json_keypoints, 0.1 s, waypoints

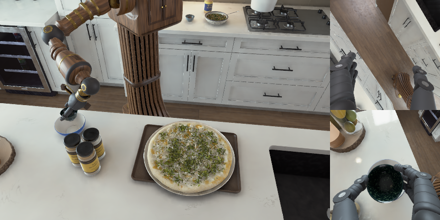R 281 -670 146, -49 -44 -75, -62 78 -4, 71, tips 0 -47 145, 23 29 146, 0 42 147, -23 38 147. L 456 692 526, 40 -3 -92, 13 -99 9, 126, tips 0 76 145, 23 -74 147, 0 -74 147, -23 -74 147. Camera 1245 -830 979, -57 44 -69, 61 79 -1
{"right": {"points": [340.8, -617.9, 235.9, 309.8, -705.9, 147.6, 253.1, -634.4, 143.5], "thumb": [0.0, -46.6, 145.0], "index": [23.0, 28.8, 145.9], "middle": [0.0, 42.4, 146.7], "ring": [-23.0, 38.0, 146.8]}, "left": {"points": [408.3, 695.0, 635.7, 465.7, 619.5, 532.1, 446.2, 763.7, 519.1], "thumb": [0.0, 75.7, 144.9], "index": [23.0, -74.1, 146.5], "middle": [0.0, -74.1, 146.5], "ring": [-23.0, -74.1, 146.5]}}

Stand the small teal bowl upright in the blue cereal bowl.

{"right": {"points": [339.2, -623.7, 235.9, 300.9, -704.0, 146.6, 253.0, -643.6, 146.2], "thumb": [0.0, -33.5, 144.3], "index": [23.0, 29.2, 145.8], "middle": [0.0, 30.2, 145.7], "ring": [-23.0, 27.9, 145.6]}, "left": {"points": [408.7, 695.6, 634.9, 466.2, 620.0, 531.3, 446.6, 764.2, 518.4]}}
